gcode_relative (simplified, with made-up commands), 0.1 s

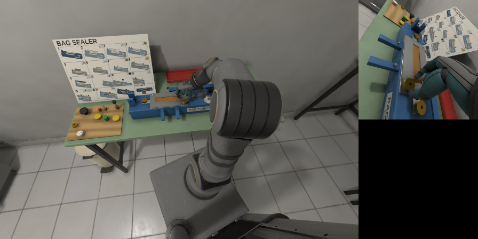R 398 -77 872, 0 0 -100, 75 66 0, 16, tips 8 19 104, 13 58 105, 5 37 62. Base. Head -25 57. Camera 3 128 1374, 49 -23 -84, -42 -91 0

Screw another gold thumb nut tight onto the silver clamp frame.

G91 G1 X-3.2 Y5.8 Z0.1 A0.1 B0.2 C0.3 S15.3
